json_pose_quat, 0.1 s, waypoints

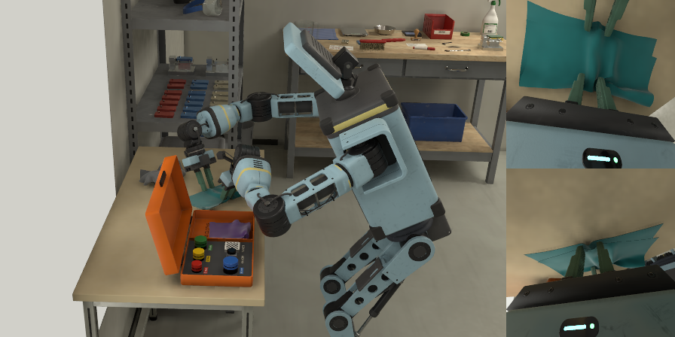R 572 -46 17, -34 32 -88, -71 -70 1, 23. L 499 19 17, 33 -33 -89, -71 -71 0, 23. Base. Camera 379 2057 1052, 1 -91 -41, -100 -3 3
{"right": {"position": [0.572, -0.046, 0.017], "rotation": [0.086, -0.896, 0.374, 0.224], "gripper": 0.023}, "left": {"position": [0.499, 0.019, 0.017], "rotation": [0.090, 0.897, -0.371, 0.220], "gripper": 0.023}, "base": [0.000, 0.000, 0.000]}

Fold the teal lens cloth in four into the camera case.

{"right": {"position": [0.570, -0.048, 0.015], "rotation": [0.087, -0.895, 0.376, 0.222], "gripper": 0.019}, "left": {"position": [0.497, 0.017, 0.015], "rotation": [0.089, 0.897, -0.374, 0.219], "gripper": 0.020}}
